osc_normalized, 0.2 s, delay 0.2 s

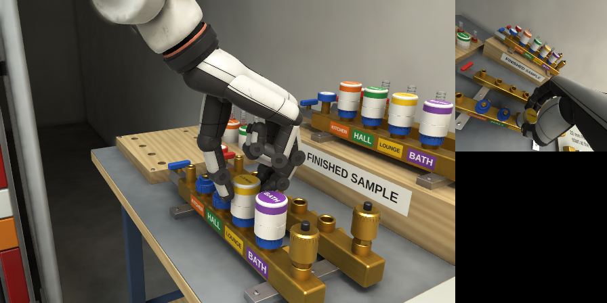R 506 -316 971, 0 0 -100, 92 -38 1, 30, tips 20 37 176, 33 88 177, 8 89 176, -15 61 80, -31 59 72. Base. Camera 153 -672 1202, 62 70 -34, 75 -66 2

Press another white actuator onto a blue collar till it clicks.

[0.000, 0.000, 0.000, 0.000, 0.000, 0.000, 0.49, -0.013, -0.131, 0.028, 0.008, 0.061, 0.015, 0.000, 0.060, 0.015, 0.000, 0.000, 0.000, 0.000, 0.000, 0.000, 0.000, 0.000, 0.000]
